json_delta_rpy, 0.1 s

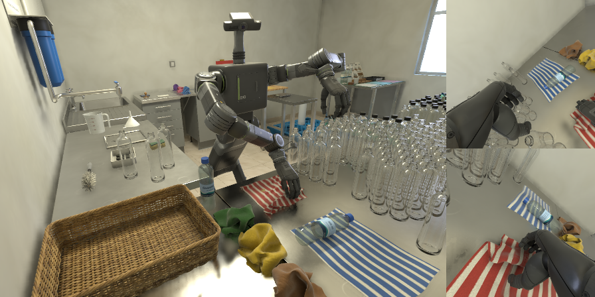R 441 -83 24, 1 0 -100, 99 -17 1, 64, tips 15 9 125, 21 86 125, 4 88 125, -12 87 122, -28 89 109. L 504 52 362, 0 0 -100, -98 22 -1, 46, tips 15 -17 124, 21 -77 125, 4 -77 125, -13 -77 122, -28 -79 109. Base. Camera 1023 -813 604, -77 52 -38, 57 82 -4

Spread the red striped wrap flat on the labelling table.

{"right": {"position": {"x": 0.2, "y": -0.4, "z": -4.2}, "grip": 0.64, "thumb": {"thumb_x": 0.0, "thumb_y": 1.5, "thumb_z": 0.1}}, "left": {"grip": 0.48}}
